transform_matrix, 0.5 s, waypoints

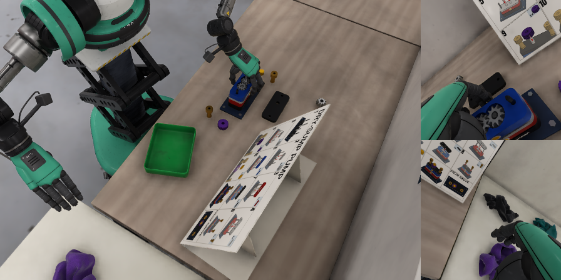R 462 -480 208, 0 0 -100, 100 0 0, 96, tips 15 -12 123, 21 106 124, 4 106 125, -13 107 122, -28 104 102. L 524 146 61, 1 1 -100, -98 -21 -1, 61, tips 15 -9 125, 24 -84 126, 7 -86 125, -10 -40 65, -22 -39 59. Base. Camera 953 -508 997, -34 39 -86, 74 67 1
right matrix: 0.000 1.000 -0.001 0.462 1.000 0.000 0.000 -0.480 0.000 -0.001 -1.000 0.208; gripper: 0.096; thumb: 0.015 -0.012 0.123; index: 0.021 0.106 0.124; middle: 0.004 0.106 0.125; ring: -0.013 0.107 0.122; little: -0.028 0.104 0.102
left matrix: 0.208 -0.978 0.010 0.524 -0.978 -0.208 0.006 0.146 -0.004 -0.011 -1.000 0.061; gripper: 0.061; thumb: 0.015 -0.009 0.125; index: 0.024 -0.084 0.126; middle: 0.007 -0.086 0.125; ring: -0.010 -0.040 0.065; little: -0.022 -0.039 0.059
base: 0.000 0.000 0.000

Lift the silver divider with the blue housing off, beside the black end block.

left matrix: 0.208 -0.978 0.010 0.524 -0.978 -0.208 0.006 0.146 -0.004 -0.011 -1.000 0.060; gripper: 0.063; thumb: 0.015 -0.007 0.124; index: 0.023 -0.085 0.125; middle: 0.007 -0.084 0.126; ring: -0.010 -0.040 0.067; little: -0.021 -0.039 0.059
